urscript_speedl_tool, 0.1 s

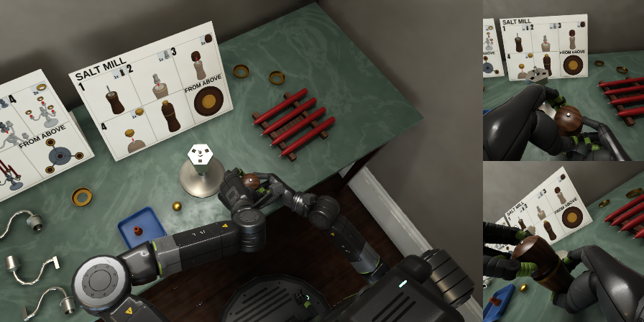R 75 994 351, -93 34 -17, -18 0 98, 38, tips 16 20 124, 24 72 125, 7 74 125, -10 43 56, -22 42 51. L 68 912 348, 37 83 41, 71 3 -70, 48, tips 15 -12 124, 24 -75 126, 6 -74 125, -10 -43 56, -22 -42 51. Base. Camera 1055, 5 91 41, 100 -6 0

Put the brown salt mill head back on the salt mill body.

speedl(in_tool([0.000, 0.000, 0.000, 0.00, 0.00, 0.00]), a=5) # right
rq_move(193) # right
set_thumb([0.000, 0.000, 0.000]) # right
set_index([0.000, 0.000, 0.000]) # right
set_middle([0.000, 0.000, 0.000]) # right
set_ring([0.000, 0.000, 0.000]) # right
set_little([0.000, 0.000, 0.000]) # right
speedl(in_tool([-0.016, 0.004, 0.018, 0.00, -0.05, 0.00]), a=5) # left
rq_move(166) # left
set_thumb([0.000, 0.000, 0.000]) # left
set_index([0.000, 0.000, 0.000]) # left
set_middle([0.000, 0.000, 0.000]) # left
set_ring([0.000, 0.000, 0.000]) # left
set_little([0.000, 0.000, 0.000]) # left
set_base([0.000, 0.000, 0.00])
